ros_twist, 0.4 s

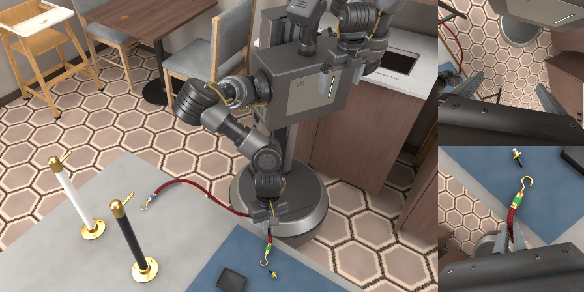R 512 -365 34, 18 -1 -98, -3 -100 0, 11. L 313 -52 359, 0 0 -100, 0 100 0, 110. Camera 980 -665 969, -66 22 -72, 35 94 -4

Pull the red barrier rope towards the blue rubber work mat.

right_twist: {linear: {x: 0.002, y: 0.009, z: -0.026}, angular: {x: 0.00, y: 0.00, z: 0.00}}
right_gripper: {position: 0.000}
left_twist: {linear: {x: 0.000, y: 0.000, z: 0.000}, angular: {x: 0.00, y: 0.00, z: 0.00}}
left_gripper: {position: 0.110}
